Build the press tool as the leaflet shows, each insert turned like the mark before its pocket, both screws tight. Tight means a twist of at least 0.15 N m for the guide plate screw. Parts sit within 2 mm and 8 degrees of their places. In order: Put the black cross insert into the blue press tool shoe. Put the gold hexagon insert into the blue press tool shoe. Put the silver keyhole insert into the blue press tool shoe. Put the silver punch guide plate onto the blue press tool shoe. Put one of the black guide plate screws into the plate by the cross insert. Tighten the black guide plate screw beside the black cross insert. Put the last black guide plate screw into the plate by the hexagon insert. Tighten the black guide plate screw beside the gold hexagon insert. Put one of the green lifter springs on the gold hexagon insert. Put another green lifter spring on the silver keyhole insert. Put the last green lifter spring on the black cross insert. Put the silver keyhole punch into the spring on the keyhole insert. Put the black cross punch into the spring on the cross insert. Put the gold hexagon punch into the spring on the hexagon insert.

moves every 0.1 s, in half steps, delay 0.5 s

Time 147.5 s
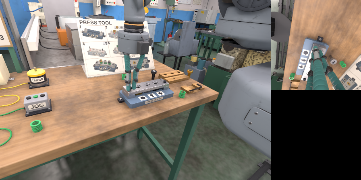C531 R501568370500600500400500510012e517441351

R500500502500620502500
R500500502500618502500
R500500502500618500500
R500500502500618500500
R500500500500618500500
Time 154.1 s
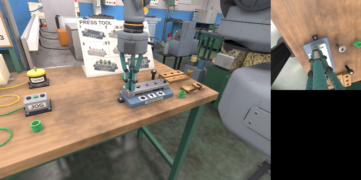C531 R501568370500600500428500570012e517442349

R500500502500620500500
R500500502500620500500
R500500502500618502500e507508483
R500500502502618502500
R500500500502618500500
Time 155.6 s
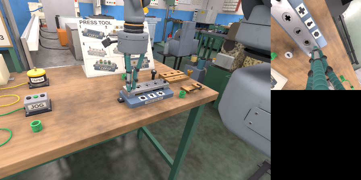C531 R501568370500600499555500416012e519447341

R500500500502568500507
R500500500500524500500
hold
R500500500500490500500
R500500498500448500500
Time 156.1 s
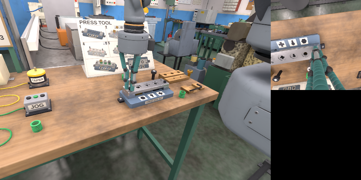C531 R501568370500600499448499415012e520448339

R500500498500406498500
R500500500502386500500
R500500502500380500500
R502500500500382500500
R500500500500382500500
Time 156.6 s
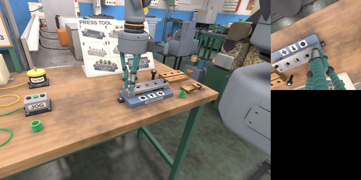C531 R501568370499600500438500422019e520449338

R500500500500380500500
R500500500500382500500
R500500500500382500500
R500498500500380500500
R500500500500380500500
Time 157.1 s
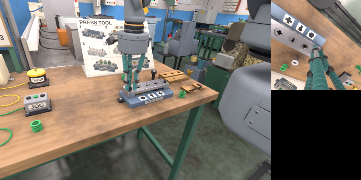C531 R501568370500600500539500408019e519447340

R500500500500380500500e500498504
R500500500500382500500
R498498500500380500500
R500500502500382500500
R500502500500380498500
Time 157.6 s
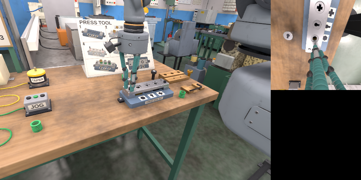C531 R501568370500600500600500496019e518445342

R500500500500380498500
R500498500500382500500
R500500500500384500500
R500500500500380500500
R500500500500380500500
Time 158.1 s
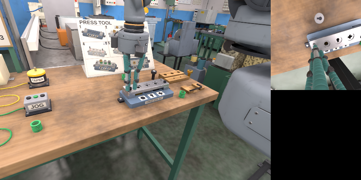C531 R501568370500600500547500588019e518444345

R500500500500380500500e501498508
R500500500500382498500
R500500500500382500500
R500500500500380500500
R500500500500390500488
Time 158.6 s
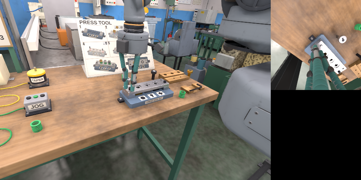C531 R501568370500600500441499580019e517442348

R500500500500432500500
R500500500500476500500
hold
hold
R500500502500500500495
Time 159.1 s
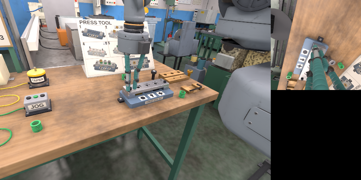C531 R501568370500600500404500473019e517441351

hold
hold
R500500502500552500500
R500500500500602500504
R500500500500620500500
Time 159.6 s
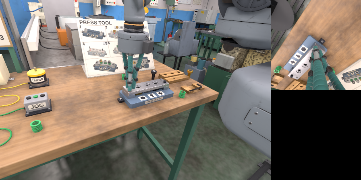C531 R501568370500600500407500462011e517441352

R500500500500618500500e500506482
R500500502500618500500
R500500500500620500500
R500500502500620500500
R500500502500618502500
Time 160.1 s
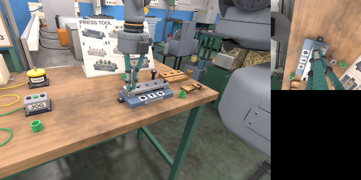C531 R501568370500600500400500509011e517441351

R500500500500618502500
R500500500500618500500
R500500502500620500500
R500500502500618500500
R500500502500620502500
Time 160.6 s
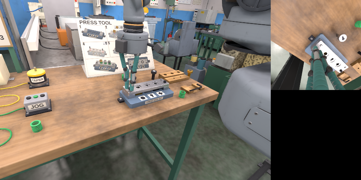C531 R501568370500600500477500597011e518443347

R500500500500618502500e505506486
R500500500500618500500
R500500500500618500500
R500500502500620500500
R500500502500620500500
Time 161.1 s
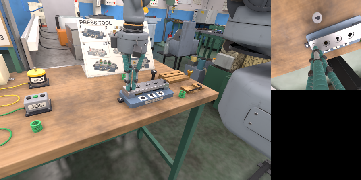C531 R501568370500600500570500572011e518444345

R500500502500618500500
R500500500502618500500
R500500500502618500500e503506484
R500500502500618500500
R500500502500620500500
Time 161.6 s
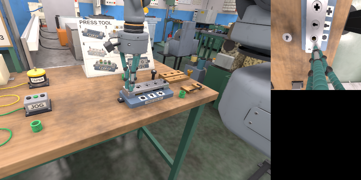C531 R501568370500600499595500468011e518446343

R500500502500618500500
R500500502500620500500
R500500502500612500510
R500500502500568500508
R500500500500524500500
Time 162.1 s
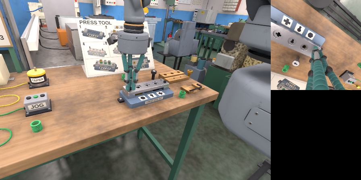C531 R501568370500600500501500400011e519448340

hold
R500500498500492500500
R500500498500450500500
R500500500500404500500e502500496
R500500502502384500500
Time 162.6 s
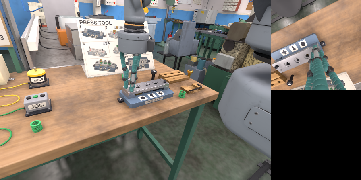C531 R501568370500600500432499427019e520448339

R500500500502382500500
R500500498500380500500
R500500500500380500500
R500500500500382500500
R500500500500380500500
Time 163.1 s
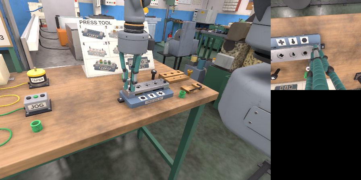C531 R501568370500600500473500404019e520448339

R500500500500380500500
R500500500500382500500
R500498500500382500500
R500500500500382500500
R500500500500380500500
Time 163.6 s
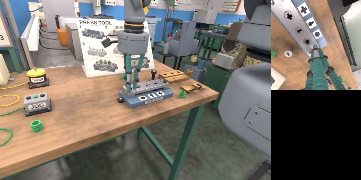C531 R501568370500600500575500434019e519447340

R500500500500382500500
R500500500500382500500
R500500500500380500500
R500500500500382498500e497498506
R500500500500382500500
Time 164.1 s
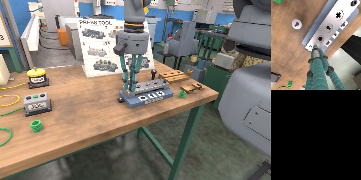C531 R501568370500600500587500550019e518444344

R500500500500380500500
R502500502500380500500
R500500500500380500500
R500500500500382500500
R500500500500382500500
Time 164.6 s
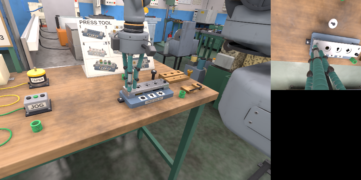C531 R501568370500600500493500600019e518443346

R500500500500380500500
R500500500500382500500e500498502
R500498500500390500489
R500498498500430500500
hold
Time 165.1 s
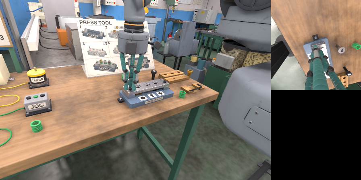C531 R501568370500600500412500547019e517442349

hold
hold
R500500500500500500500
R500500502500500500495
hold
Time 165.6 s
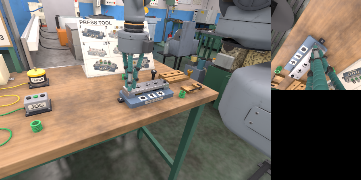C531 R501568370500600500407500462013e517441351

hold
R500500502502550500500
R500500502500600500500
R500500502500616500500
R500500502500618500500
R500500502500618500500
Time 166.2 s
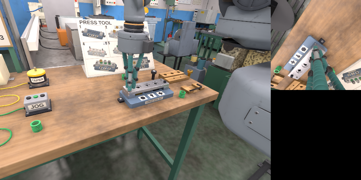C531 R501568370500600499407500462012e517441351

R500500502500620500500
R500500502500620500500
R500500502500620500500
R500500502500620500500
R500500502500620502500e505508486
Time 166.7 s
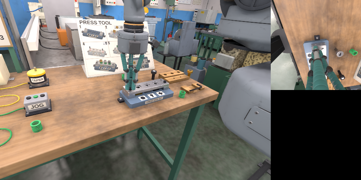C531 R501568370500600500414500552012e517442349

R500500502500618502500
R500500500500618500500
R500502500500616500500
R500502500500618500500
R500502500500620500500
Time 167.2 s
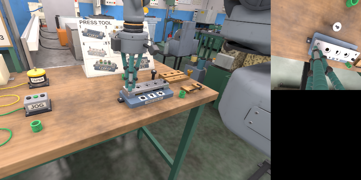C531 R501568370500600500521500598012e518443346

R500502500500620500500
R500502500500620500500
R500502500500620500500
R500502500500620500500e505510484
R500502500500620500500
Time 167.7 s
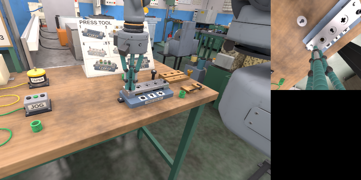C531 R501568370500600500594500535012e518445344

R500502500500618500500
R500502500500620500500
R500502502500618500500
R500502502500620500500
R500502502500618500500
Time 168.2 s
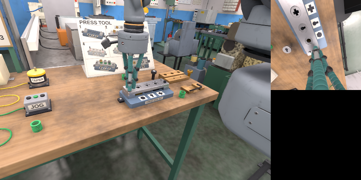C531 R501568370500600499572500430012e519446341

R500502502500610500510
R500500502500568498507
hold
hold
R500500498500492500500
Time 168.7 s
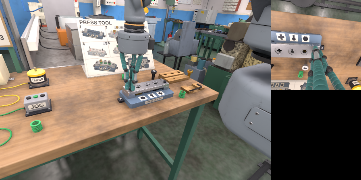C531 R501568370499600500467499406012e520448339

R500500498500450500500
R500500500500404500500
R500500502500384500500e500498502
R498500500500380500500
R500500498500380500500
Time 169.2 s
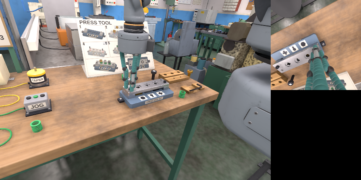C531 R501568370500600500432500426019e520449339

R500500500500380500500
R500500502500382500500
R500500500500382500500
R500500500500380500500
R500500500500382500500
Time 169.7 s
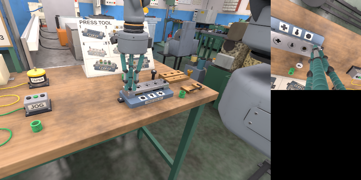C531 R501568370500600500518500402019e519448339

R500500500498382500500
R500500500498382500500e501498506
R500500500500382500500
R500500498500380500500
R500500500500382500500
